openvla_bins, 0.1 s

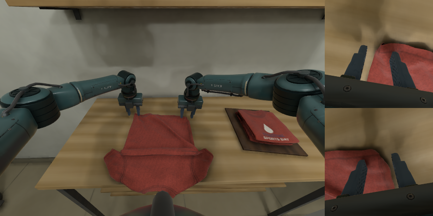R 129 39 655, -1 71 70, 100 4 -2, 43. L -154 27 668, -1 72 70, 100 0 1, 40. Base. Head 0 38. Camera 1270, 0 -79 -62

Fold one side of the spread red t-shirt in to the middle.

127 131 130 127 128 128 92 128 131 131 127 128 129 92 128 128 128 128 128
